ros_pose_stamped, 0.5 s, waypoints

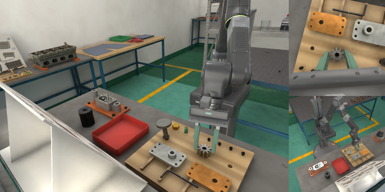R 623 166 48, 40 12 -91, 30 -95 0, 41. Base. Camera 1056 329 465, -65 -60 -46, -65 76 -7
pose: {position: {x: 0.6231, y: 0.1658, z: 0.0481}, orientation: {x: -0.965, y: -0.149, z: -0.213, w: 0.032}}
gripper: {position: 0.0407}
base: {forward: 0.0000, left: 0.0000, turn_left: 0.000}

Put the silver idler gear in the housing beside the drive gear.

pose: {position: {x: 0.6224, y: 0.1649, z: 0.0733}, orientation: {x: -0.966, y: -0.145, z: -0.210, w: 0.029}}
gripper: {position: 0.0311}
base: {forward: 0.0000, left: 0.0001, turn_left: 0.000}
